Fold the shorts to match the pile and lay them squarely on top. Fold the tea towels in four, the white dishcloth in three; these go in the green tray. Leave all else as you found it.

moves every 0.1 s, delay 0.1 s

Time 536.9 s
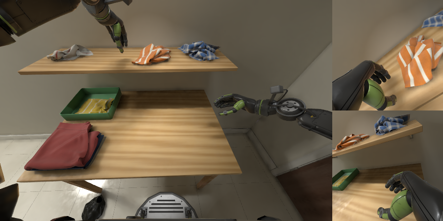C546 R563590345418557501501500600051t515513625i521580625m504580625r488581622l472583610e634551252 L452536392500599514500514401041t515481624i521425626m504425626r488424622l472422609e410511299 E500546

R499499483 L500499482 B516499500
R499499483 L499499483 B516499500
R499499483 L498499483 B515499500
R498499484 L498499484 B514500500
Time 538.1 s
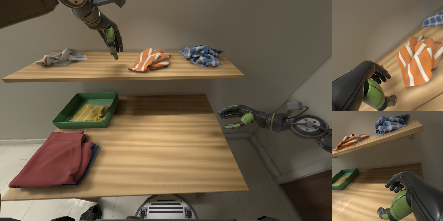C546 R563590328418557501501500600051t515513625i521580625m504580625r488581622l472583610e635552236 L452537376500599514500514401041t515481624i521425626m504425626r488424622l472422609e400509289 E500546

hold
L499499498
R499498498
hold
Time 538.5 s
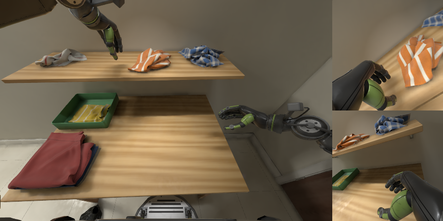C546 R563590328418557501501500600051t515513625i521580625m504580625r488581622l472583610e635552236 L451537375500599514500514401041t515481624i521425626m504425626r488424622l472422609e400509289 E500546

hold
L505500507497502500500t500498500i500502500m500502500r500502500l500502500
L510501514495505500500t500495499i500503499
L514503518494506501500t500499500i500501500m500501500
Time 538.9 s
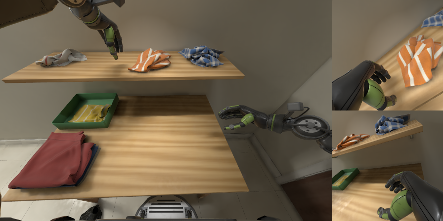C546 R563590328418557501501500600051t515513625i521580625m504580625r488581622l472583610e635552236 L453537378500599511497511401040t515480624i521426626m504426626r488425622l472423609e404509293 E500546

L515504519493506501500i500501500
L515506518492507501500t500501500
L515508518492507501500
L515510517492507501500
